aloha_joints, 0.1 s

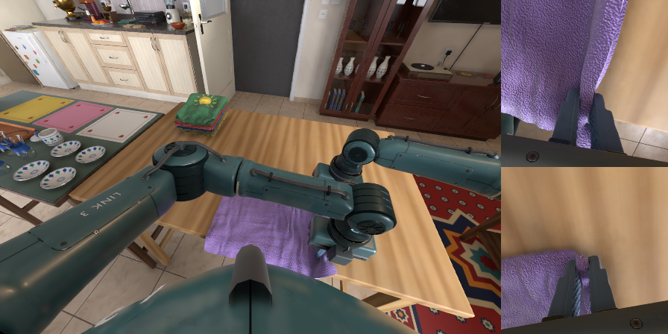R joints 74 55 -87 111 80 -77 71, 423 -208 828, 4 12 -99, -25 -96 -12, 11. L joints 76 -18 -96 87 75 -90 91, 272 -172 830, 4 3 -100, -26 -96 -4, 13. Torso joints 350. Base. Head 0 45. Camera 111 0 1280, 71 0 -71, 0 -100 0
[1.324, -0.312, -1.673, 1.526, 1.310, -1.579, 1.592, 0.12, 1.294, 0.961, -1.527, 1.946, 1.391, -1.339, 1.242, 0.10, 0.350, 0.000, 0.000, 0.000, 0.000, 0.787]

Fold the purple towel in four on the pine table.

[1.343, -0.262, -1.614, 1.590, 1.340, -1.593, 1.600, 0.06, 1.344, 0.926, -1.510, 1.964, 1.399, -1.423, 1.292, 0.05, 0.350, 0.000, 0.000, 0.000, 0.000, 0.787]
